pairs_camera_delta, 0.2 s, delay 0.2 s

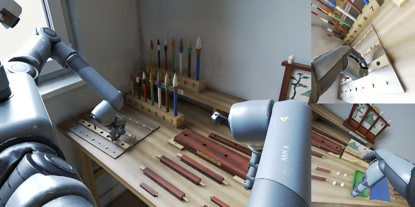R 260 164 597, 5 87 49, 87 -28 41, 96, tips 17 -13 122, 29 106 123, 6 107 125, -18 107 121. L -177 145 1125, -25 77 59, -42 46 -78, 11, tips 17 -33 124, 25 -61 124, 6 -60 125, -13 -40 67. Base. Camera 711, -5 -87 -49

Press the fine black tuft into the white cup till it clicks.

R: position x=+0 y=+0 z=+0 thumb thumb_x=+0 thumb_y=+0 thumb_z=+0 | L: position x=+0 y=+1 z=+1 rotation rx=+0.1 ry=+0.1 rz=-0.1 grip=-11 thumb thumb_x=+0 thumb_y=-5 thumb_z=+0 index index_x=+0 index_y=+3 index_z=+0 middle middle_x=+0 middle_y=+7 middle_z=+0 ring ring_x=+0 ring_y=+0 ring_z=+0 | base forward=+0 left=+0 turn_left=+0.0
